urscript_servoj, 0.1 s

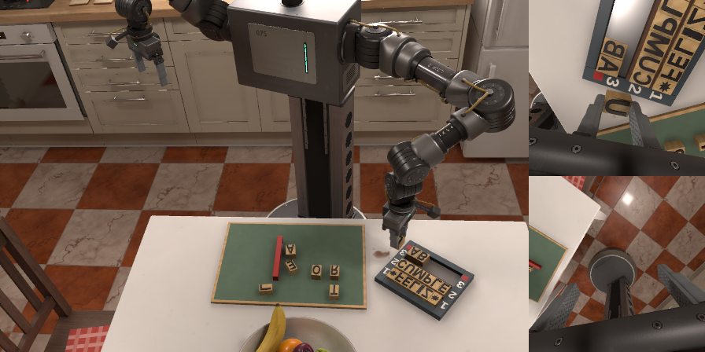R joints 156 42 -125 130 -72 44 -170, 371 -301 1192, 0 0 -100, -34 -94 0, 110. L joints 90 70 -115 116 -68 -10 35, 380 454 830, 0 0 -100, 99 -16 0, 35. Torso joints 735. Camera 1389 721 1999, -62 -42 -66, -48 87 -10
servoj([2.7274, 0.7339, -2.1830, 2.2604, -1.2525, 0.7720, -2.9728]) # right
rq_move(0) # right
servoj([1.5789, 1.2140, -2.0127, 2.0322, -1.1785, -0.1825, 0.6185]) # left
rq_move(174) # left
set_torso([0.735])

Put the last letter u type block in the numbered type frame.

servoj([2.7271, 0.7337, -2.1836, 2.2600, -1.2530, 0.7715, -2.9739]) # right
servoj([1.5663, 1.2975, -2.0086, 1.9025, -1.1540, -0.1385, 0.3523]) # left
rq_move(188) # left
